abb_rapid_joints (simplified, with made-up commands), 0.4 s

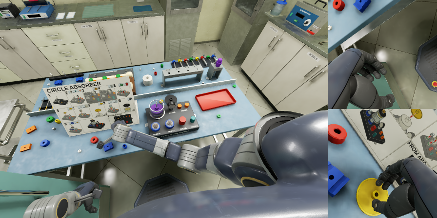R joints -34 24 -19 65 -15 -57 39, 458 132 27, 0 0 -100, 94 34 0, 25, tips 15 27 125, 24 67 126, 7 67 126, -9 40 65, -21 39 60. L joints -26 -51 26 133 19 -76 7, 157 253 93, -47 0 -88, -88 0 47, 40, tips 15 -19 124, 21 -74 125, 4 -74 126, -12 -75 122, -27 -77 109. Torso joints 740. Base. Head -18 56. Camera 99 -21 739, 53 -17 -83, -31 -95 0
T_ROB_R: MoveAbsJ [-34.1,23.8,-19.2,64.9,-14.7,-56.9,38.9], v10, fine, tool0;
T_ROB_R: g_MoveTo 24.9;
T_ROB_R: Set_thumb [15.0,27.1,124.7];
T_ROB_R: Set_index [23.9,66.6,125.7];
T_ROB_R: Set_middle [6.8,67.2,125.7];
T_ROB_R: Set_ring [-9.4,39.8,65.5];
T_ROB_R: Set_little [-21.3,39.1,59.6];
T_ROB_L: MoveAbsJ [-25.7,-51.4,26.4,133.0,19.3,-76.0,6.9], v10, fine, tool0;
T_ROB_L: g_MoveTo 39.9;
T_ROB_L: Set_thumb [15.1,-19.4,124.5];
T_ROB_L: Set_index [20.9,-74.5,125.4];
T_ROB_L: Set_middle [4.2,-74.0,125.5];
T_ROB_L: Set_ring [-12.4,-75.2,121.7];
T_ROB_L: Set_little [-27.5,-77.3,109.1];
Set_torso [739.9];
Set_base [0.0,0.0,0.0];
Set_head [-18.3,56.3];

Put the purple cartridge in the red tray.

T_ROB_R: MoveAbsJ [-30.9,22.4,-17.4,79.1,-13.8,-68.6,34.3], v200, fine, tool0;
T_ROB_R: g_MoveTo 23.9;
T_ROB_R: Set_thumb [14.9,28.1,124.7];
T_ROB_R: Set_index [23.9,65.7,125.7];
T_ROB_R: Set_middle [6.3,66.3,125.7];
T_ROB_R: Set_ring [-9.5,39.9,65.6];
T_ROB_R: Set_little [-20.7,39.3,59.8];
T_ROB_L: g_MoveTo 40.3;
T_ROB_L: Set_thumb [15.3,-18.8,124.6];
T_ROB_L: Set_index [20.9,-73.9,125.9];
T_ROB_L: Set_middle [4.1,-74.0,125.6];
T_ROB_L: Set_ring [-12.4,-75.1,121.7];
T_ROB_L: Set_little [-27.4,-77.2,109.1];
Set_base [-0.1,0.1,0.0];
